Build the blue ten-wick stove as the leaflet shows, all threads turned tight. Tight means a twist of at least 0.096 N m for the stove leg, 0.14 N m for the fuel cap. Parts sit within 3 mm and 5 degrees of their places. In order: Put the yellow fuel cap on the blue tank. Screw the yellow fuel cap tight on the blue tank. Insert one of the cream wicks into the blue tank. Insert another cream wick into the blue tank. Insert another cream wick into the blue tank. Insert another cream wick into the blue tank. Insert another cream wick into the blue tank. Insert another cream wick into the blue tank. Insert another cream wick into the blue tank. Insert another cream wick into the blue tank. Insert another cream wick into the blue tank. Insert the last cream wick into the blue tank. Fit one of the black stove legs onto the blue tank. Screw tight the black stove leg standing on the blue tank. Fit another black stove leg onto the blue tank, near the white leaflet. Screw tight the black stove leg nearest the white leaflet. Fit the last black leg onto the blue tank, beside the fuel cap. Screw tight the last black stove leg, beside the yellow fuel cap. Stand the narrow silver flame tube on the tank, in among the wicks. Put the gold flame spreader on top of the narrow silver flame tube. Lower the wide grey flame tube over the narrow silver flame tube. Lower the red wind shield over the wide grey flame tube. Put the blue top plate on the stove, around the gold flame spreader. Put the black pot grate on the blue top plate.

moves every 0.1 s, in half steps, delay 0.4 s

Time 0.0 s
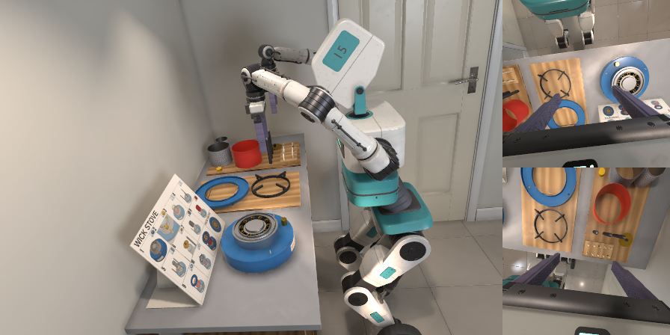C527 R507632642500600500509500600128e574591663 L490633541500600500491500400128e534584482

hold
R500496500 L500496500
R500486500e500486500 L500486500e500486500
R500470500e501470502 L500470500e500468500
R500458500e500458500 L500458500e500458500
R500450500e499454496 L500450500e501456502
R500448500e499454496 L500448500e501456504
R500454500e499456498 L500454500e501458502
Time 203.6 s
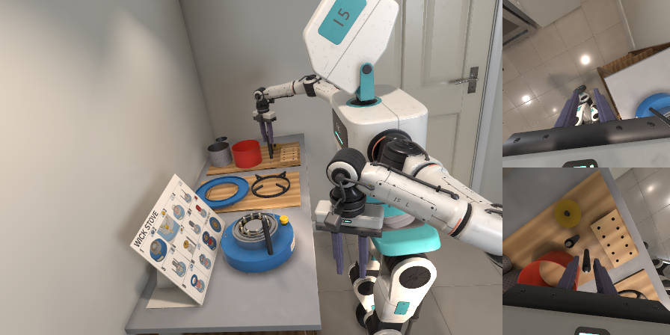C527 R492686667500600501569501427036e554608626 L531652387500600500408500540037e592615355

hold
R500482500500486500500
R499464496500472500500
R493448475500460500500
R484440446500452500500
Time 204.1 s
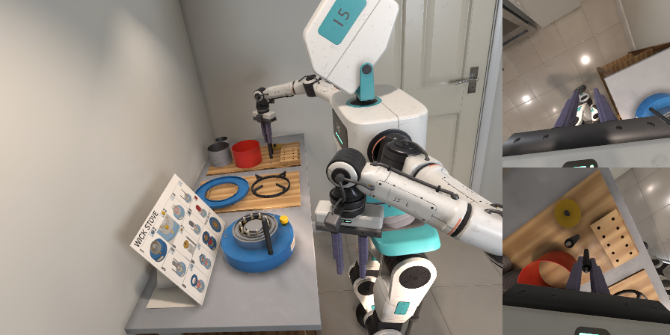C527 R492686667500600500569500428017e554608626 L531652387500600500408500540037e592615355

R475444417500448500500
R467456395499446498500
R465466385499446498500e497482497
R464474381497446499500
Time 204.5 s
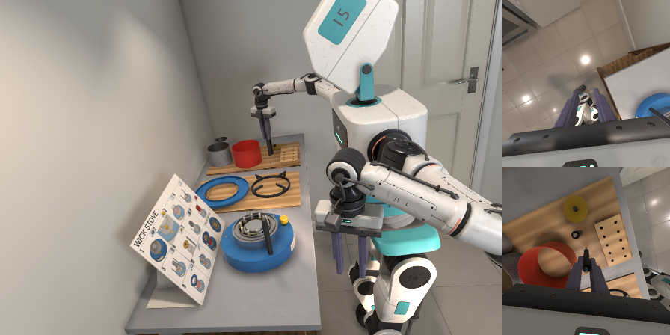C527 R490678663499600500584501446017e555607626 L531652387500600500408500540037e592615355

R466478380497446499500
R465482379498446501500
R463484379498448501500
R463486377498448501500
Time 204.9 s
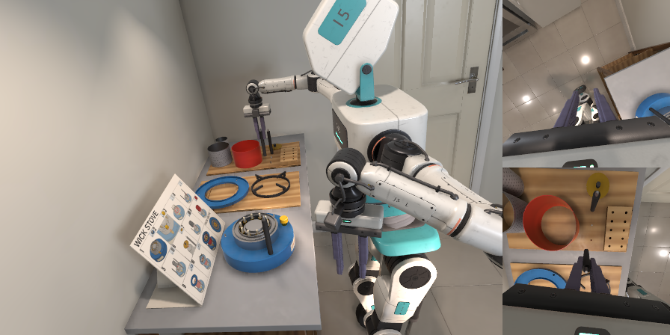C527 R483668637500600501599500489017e557603626 L531652387500600500408500540037e592615355

R463488377499446498500e446474475
R463490379499446498500e441468469
R463490379498448501500
R464490381498448501500
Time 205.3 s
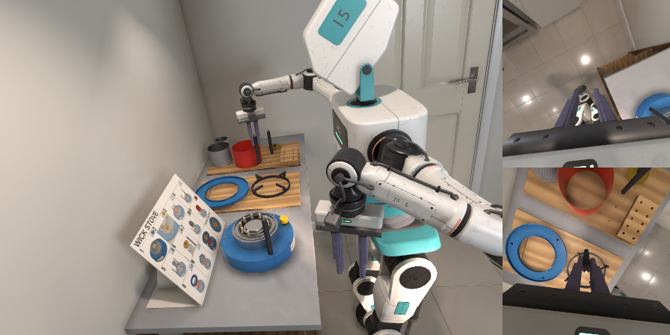C527 R476665614500600500597500524017e552601624 L531652387500600500408500540037e592615355

R464492381498446501500
R463494379498446501500
R463496379500446500500e432482438
R463496379500448500500e433482429
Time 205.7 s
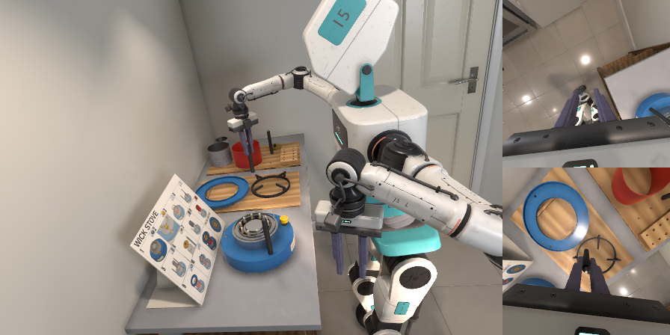C527 R468663588500600501580500560017e539595618 L531652387500600500408500540037e592615355

R463496379498448501500e435490424
R463498379498446501500e440496420
R464500381501446502500
R463500379501448502500
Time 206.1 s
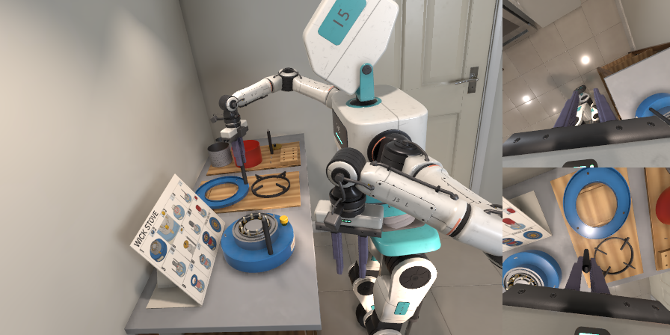C527 R461662561500600501549499587017e524591606 L531652387500600500408500540037e592615355

R463500379498448501500
R463502379498446501500
R464506381499446503500
R465508385501448502500
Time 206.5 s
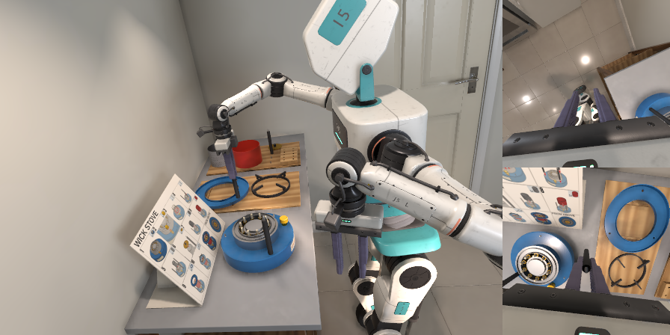C527 R453661535500600501510499599017e511590587 L531652387500600500408500540037e592615355

R468510399501458502500
R474514418499470503500
R482520453499484503500
R492522484
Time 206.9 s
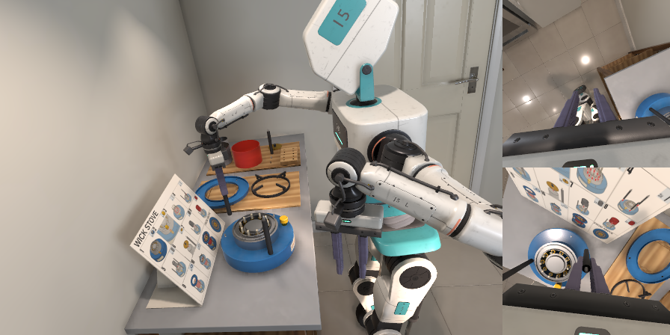C527 R445663505501600500465500594017e500595555 L531652387500600500408500540037e592615355

R496514500
hold
hold
hold
